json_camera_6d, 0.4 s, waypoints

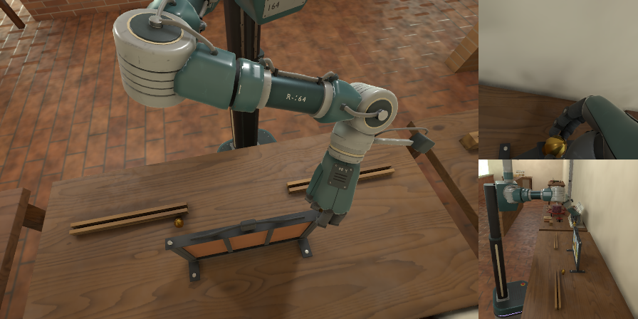R 184 103 506, 4 50 87, -36 82 -45, 21, tips 14 28 124, 23 63 125, 6 64 125, -10 42 56, -22 42 51. Base. Camera 775, -3 -50 -87
{"arm": {"position": [0.184, 0.103, 0.506], "rotation": [0.934, 0.292, -0.208, -0.356, 0.817, -0.454], "gripper": 0.021, "thumb": [0.014, 0.028, 0.124], "index": [0.023, 0.063, 0.125], "middle": [0.006, 0.064, 0.125], "ring": [-0.010, 0.042, 0.056], "little": [-0.022, 0.042, 0.051]}, "base": [0.000, 0.000, 0.000]}

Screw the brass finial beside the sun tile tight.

{"arm": {"position": [0.182, 0.104, 0.505], "rotation": [0.317, 0.821, -0.475, -0.948, 0.288, -0.137], "gripper": 0.006, "thumb": [0.017, 0.043, 0.120], "index": [0.023, 0.058, 0.123], "middle": [0.006, 0.057, 0.123], "ring": [-0.010, 0.042, 0.056], "little": [-0.021, 0.041, 0.051]}, "base": [0.000, 0.000, 0.000]}
